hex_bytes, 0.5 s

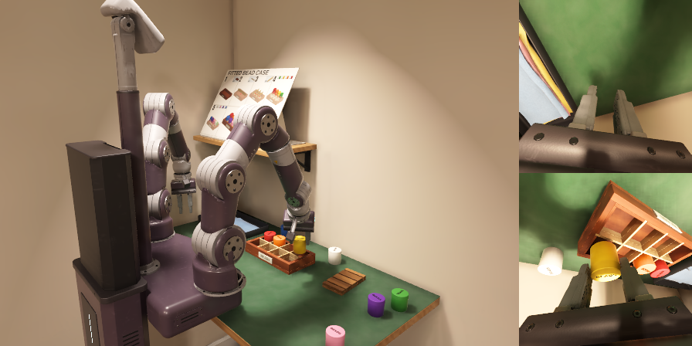R 130 517 1173, 9 86 50, -98 0 18, 43. L -297 511 1451, 4 100 0, -99 4 -16, 27. Base. Camera 613, 0 24 97, 100 0 0

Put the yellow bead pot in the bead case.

65C9AA95D79A7FE74C9297FC801802800800800B5C800800800
